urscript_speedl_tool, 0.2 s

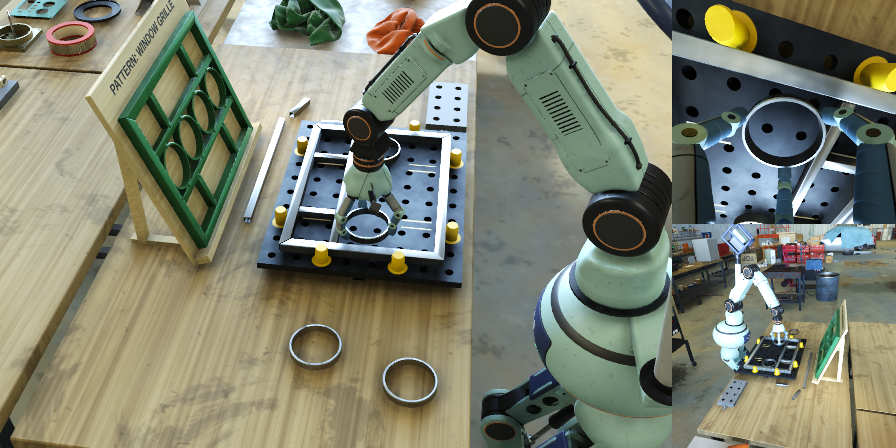R 55 1027 1158, 0 100 1, -92 0 40, 89, tips 0 -53 146, 45 26 146, -45 27 147. Base. Camera 1098, 0 67 75, 100 1 0

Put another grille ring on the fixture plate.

speedl(in_tool([0.000, 0.001, 0.023, 0.00, 0.00, 0.00]), a=5)
rq_move(123)
set_thumb([0.000, 0.000, 0.000])
set_index([0.000, 0.000, 0.000])
set_middle([0.000, 0.000, 0.000])
set_base([0.000, 0.000, 0.00])
